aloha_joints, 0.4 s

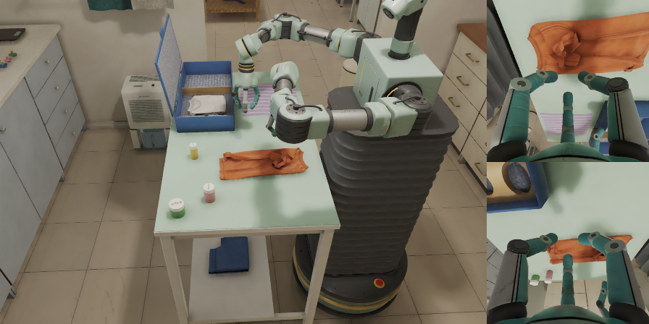R joints 91 41 -87 101 126 -101 -54, 513 -171 990, 3 17 -98, -82 57 7, 38, tips 0 -27 147, 23 13 146, -23 13 146. L joints 95 15 -91 114 127 -103 -19, 390 -8 989, -1 -5 -100, 86 50 -3, 38, tips 0 27 147, 23 -13 147, -23 -13 147. Torso joints 378. Base. Camera 577 1143 1855, -3 -75 -66, -100 5 -1
[1.660, 0.266, -1.591, 1.991, 2.211, -1.799, -0.331, 0.26, 0.000, 0.027, 0.147, 0.023, -0.013, 0.147, -0.023, -0.013, 0.147, 1.591, 0.721, -1.525, 1.766, 2.194, -1.758, -0.940, 0.27, 0.000, -0.027, 0.147, 0.023, 0.013, 0.146, -0.023, 0.013, 0.146, 0.378, 0.000, 0.000, 0.000]

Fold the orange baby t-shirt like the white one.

[1.648, 0.327, -1.615, 2.108, 2.141, -1.739, -0.182, 0.32, 0.000, 0.031, 0.147, 0.027, -0.016, 0.147, -0.026, -0.016, 0.147, 1.600, 0.733, -1.572, 1.959, 2.127, -1.693, -0.687, 0.32, 0.000, -0.031, 0.147, 0.027, 0.016, 0.146, -0.027, 0.015, 0.146, 0.378, 0.000, 0.000, 0.000]
